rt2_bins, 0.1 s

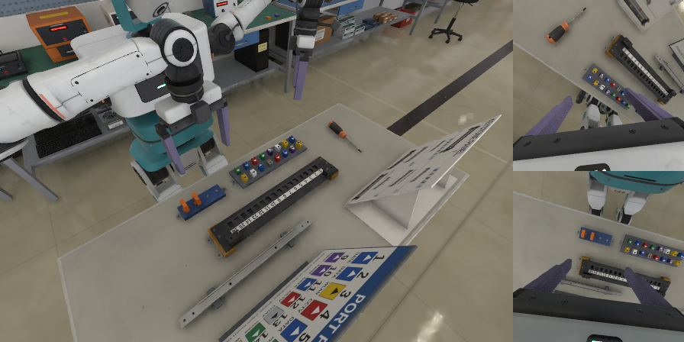R 365 -73 271, 0 0 -100, 0 100 0, 128. L 321 353 254, 9 -18 -98, 63 -75 20, 128. Base. Camera 750 -260 679, -47 45 -76, 70 71 -1

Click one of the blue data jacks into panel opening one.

0 128 128 128 128 128 128 0 127 128 125 120 131 137 0 128 128 128
